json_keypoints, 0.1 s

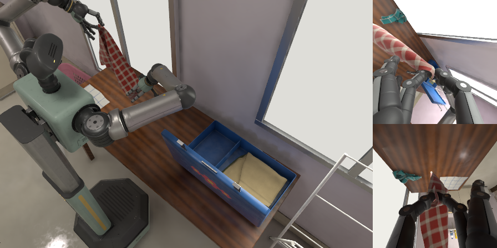R 496 44 285, -3 59 -81, -100 -4 1, 0, tips 0 -7 145, 23 84 143, 0 7 148, -23 78 145. L 484 258 622, 55 -47 -69, 53 -45 72, 0, tips 0 7 145, 23 -77 146, 0 -7 148, -23 -78 145. Base. Camera -183 -886 1452, 45 39 -80, 65 -76 0
{"right": {"points": [500.1, -26.9, 381.5, 506.4, 44.3, 284.6, 486.4, 43.4, 284.7], "thumb": [0.0, -7.2, 145.4], "index": [23.0, 83.6, 143.3], "middle": [0.0, 6.5, 148.0], "ring": [-23.0, 77.9, 145.0]}, "left": {"points": [417.8, 314.1, 705.1, 489.0, 253.5, 629.3, 478.4, 262.4, 614.9], "thumb": [0.0, 7.4, 145.1], "index": [23.0, -77.5, 145.5], "middle": [0.0, -7.0, 148.0], "ring": [-23.0, -78.2, 144.7]}, "base": [0.0, 0.0, 0.000]}

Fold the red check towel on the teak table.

{"right": {"points": [495.4, -44.7, 390.1, 501.4, 22.8, 290.6, 481.4, 21.9, 290.8], "thumb": [0.0, 7.9, 137.9], "index": [23.0, 88.5, 139.7], "middle": [0.0, -16.6, 135.6], "ring": [-23.0, 78.0, 144.9]}, "left": {"points": [407.0, 309.4, 686.2, 484.1, 256.5, 610.3, 472.7, 264.3, 595.9], "thumb": [0.0, -6.9, 138.0], "index": [23.0, -77.4, 145.6], "middle": [0.0, 16.6, 135.1], "ring": [-23.0, -77.9, 144.8]}, "base": [-0.1, -0.1, 0.000]}
